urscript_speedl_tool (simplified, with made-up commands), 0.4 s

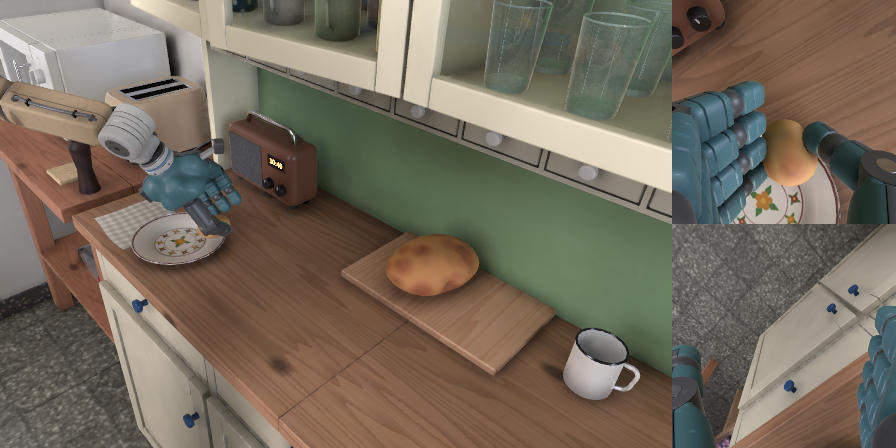R 78 569 142, 0 100 0, 0 0 100, 156, tips 0 -96 181, 43 93 184, 14 93 184, -14 93 184, -43 93 184. L -225 590 926, 44 83 33, 31 21 -93, 34, tips 0 32 180, 43 -28 183, 14 -28 183, -14 -28 183, -43 -28 183. Camera 676, 2 55 84, 100 -3 0

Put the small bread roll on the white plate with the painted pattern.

right: speedl(in_tool([0.001, 0.000, 0.000, 0.00, 0.00, 0.00]), a=5)
right: rq_move(0)
right: set_thumb([0.000, 0.000, 0.000])
right: set_index([0.000, 0.000, 0.000])
right: set_middle([0.000, 0.000, 0.000])
right: set_ring([0.000, 0.000, 0.000])
right: set_little([0.000, 0.000, 0.000])
left: speedl(in_tool([-0.123, -0.069, -0.030, 0.04, -0.03, -0.06]), a=5)
left: rq_move(201)
left: set_thumb([0.000, 0.000, 0.000])
left: set_index([0.000, 0.000, 0.003])
left: set_middle([0.000, 0.000, 0.003])
left: set_ring([0.000, 0.000, 0.003])
left: set_little([0.000, 0.000, 0.003])
